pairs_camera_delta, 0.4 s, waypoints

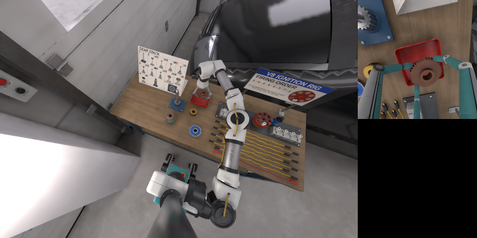R 176 -197 978, 6 34 94, 89 -44 10, 76, tips 0 -21 198, 49 26 199, -50 27 199. Camera 924, 0 -36 -93

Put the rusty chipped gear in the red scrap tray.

position x=+0 y=+2 z=+6 rotation rx=+0.3 ry=+0.2 rz=-0.1 grip=-15 thumb thumb_x=+0 thumb_y=+13 thumb_z=-4 index index_x=-48 index_y=-12 index_z=-10 middle middle_x=+48 middle_y=-14 middle_z=-10
